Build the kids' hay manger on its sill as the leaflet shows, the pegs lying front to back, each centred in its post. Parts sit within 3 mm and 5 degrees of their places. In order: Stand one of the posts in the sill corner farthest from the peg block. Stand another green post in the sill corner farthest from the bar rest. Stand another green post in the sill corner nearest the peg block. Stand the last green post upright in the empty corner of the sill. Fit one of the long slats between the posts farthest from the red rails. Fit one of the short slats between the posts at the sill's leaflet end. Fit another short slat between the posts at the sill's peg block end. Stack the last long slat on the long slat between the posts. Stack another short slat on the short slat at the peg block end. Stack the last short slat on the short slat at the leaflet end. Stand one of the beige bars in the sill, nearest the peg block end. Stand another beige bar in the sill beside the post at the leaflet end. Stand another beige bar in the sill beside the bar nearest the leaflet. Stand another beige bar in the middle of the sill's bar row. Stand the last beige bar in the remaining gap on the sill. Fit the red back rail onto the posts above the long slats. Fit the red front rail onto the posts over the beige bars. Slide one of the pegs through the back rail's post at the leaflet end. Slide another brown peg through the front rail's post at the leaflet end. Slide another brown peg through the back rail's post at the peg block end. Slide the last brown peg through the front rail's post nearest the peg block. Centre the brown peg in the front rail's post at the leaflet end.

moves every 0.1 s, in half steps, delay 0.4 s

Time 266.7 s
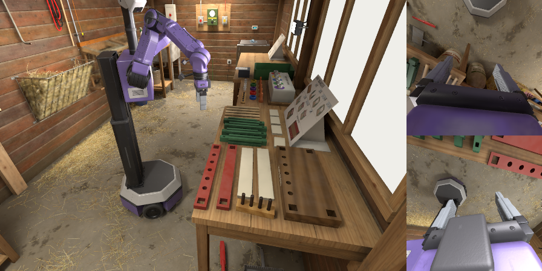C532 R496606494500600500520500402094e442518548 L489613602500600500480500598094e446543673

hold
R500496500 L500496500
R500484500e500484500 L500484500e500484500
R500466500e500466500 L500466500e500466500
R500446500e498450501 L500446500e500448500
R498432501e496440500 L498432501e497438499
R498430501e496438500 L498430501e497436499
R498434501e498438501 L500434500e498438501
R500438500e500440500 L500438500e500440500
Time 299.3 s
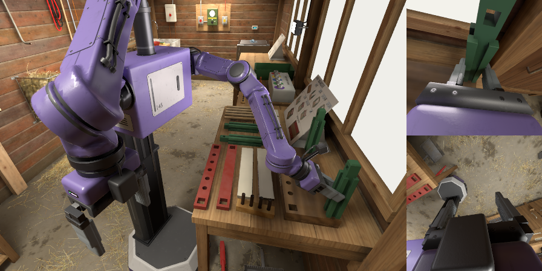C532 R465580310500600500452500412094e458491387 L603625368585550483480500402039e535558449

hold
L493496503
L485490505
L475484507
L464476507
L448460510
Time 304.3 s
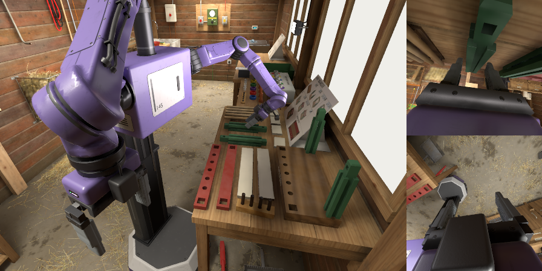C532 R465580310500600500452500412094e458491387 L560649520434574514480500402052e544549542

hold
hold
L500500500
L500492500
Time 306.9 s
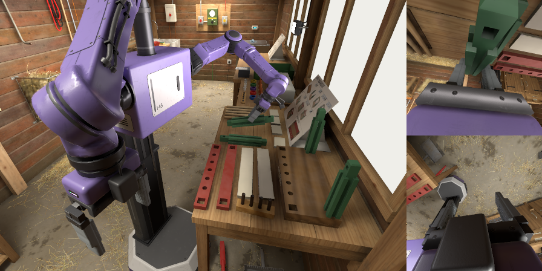C532 R465580310500600500452500412094e458491387 L560628495457590510479501402039e537541548

L517464331486500447500
L519466330486500447500
L519468330487500447500
L518470328487500447500
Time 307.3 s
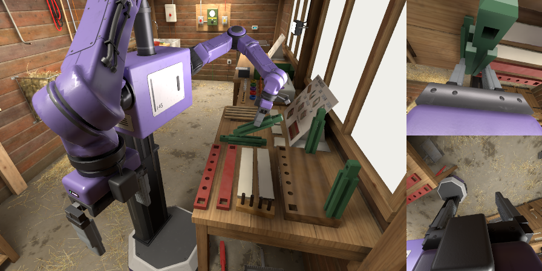C532 R465580310500600500452500412094e458491387 L563621470483598505479501402039e543534537

L518474328487500447500
L518476326487502445500
L519480325485502446500
L518484326487502445500
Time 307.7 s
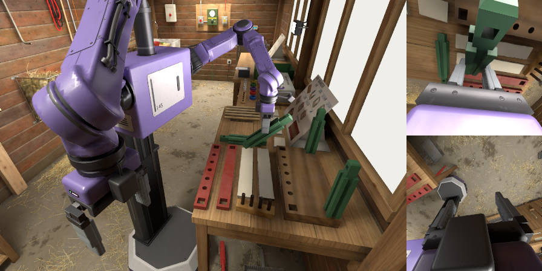C532 R465580310500600500452500412094e458491387 L566616445511599499480501402039e548527519

L518488326487502447500
L516494327487502447500
L513500330488502448500
L509508345488502453500
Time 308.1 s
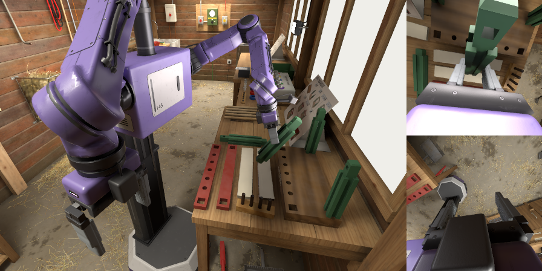C532 R465580310500600500452500412094e458491387 L569613419538592493480501402039e549523495

L504514365489502461500
L501518393492502473500
L499520418495502483500
L498516446
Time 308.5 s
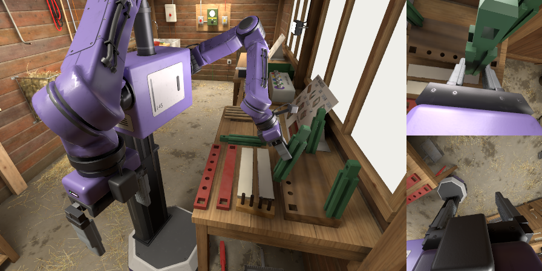C532 R465580310500600500452500412094e458491387 L572612397559580489480501402039e545525475

hold
L501504488499500498500
hold
hold
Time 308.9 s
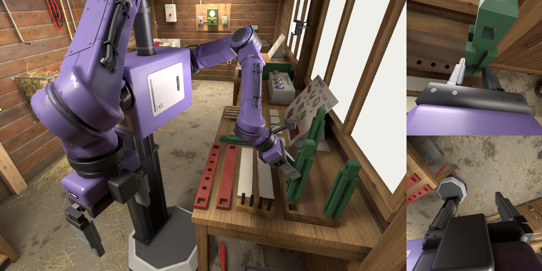C532 R465580310500600500452500412094e458491387 L572614379571569486480501402039e538532458

L500498500
hold
hold
hold
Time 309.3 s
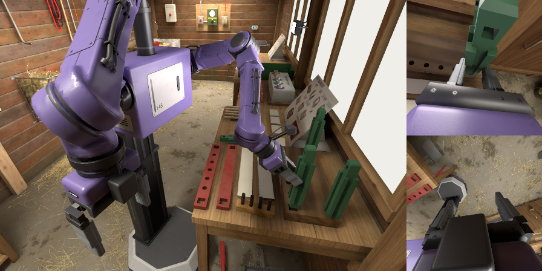C532 R465580310500600500452500412094e458491387 L572616375573567485480500402039e536534455

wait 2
L500500500
L500502500499500498500
L500508500
L500512500
L500516500
L500518500
L500522500
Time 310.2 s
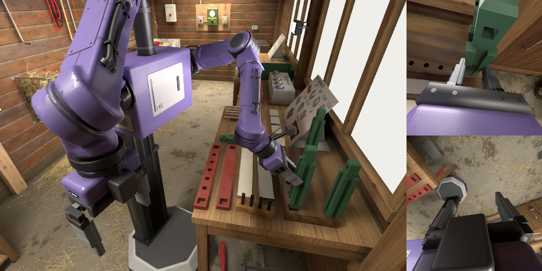C532 R465580310500600500452500412094e458491387 L572616375573567485480500402039e536535454

L498526501
L498530501
L500530500
L500522500
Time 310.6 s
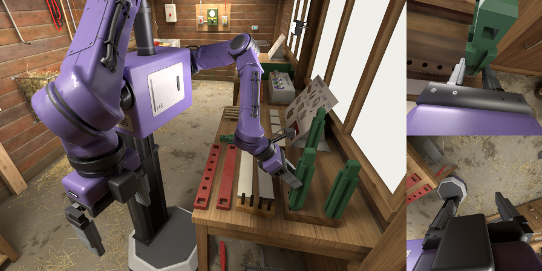C532 R465580310500600500452500412094e458491387 L572618375573567485480500402039e536536454

L500516500
hold
L500504500
hold
